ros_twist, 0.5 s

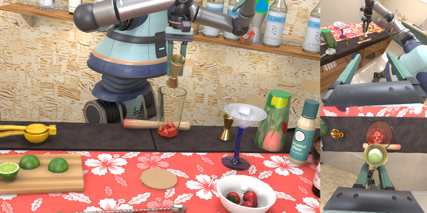R 432 -337 187, 4 -3 -100, -76 -65 -1, 24. L 352 83 353, -5 -89 -45, -94 -11 32, 80. Camera 1097 -1381 576, -52 77 -38, 80 59 10

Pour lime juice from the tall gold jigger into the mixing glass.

right_twist: {linear: {x: -0.006, y: -0.002, z: -0.031}, angular: {x: 0.02, y: 0.02, z: -0.09}}
right_gripper: {position: 0.000}
left_twist: {linear: {x: 0.000, y: 0.000, z: 0.000}, angular: {x: 0.00, y: 0.00, z: 0.00}}
left_gripper: {position: 0.080}
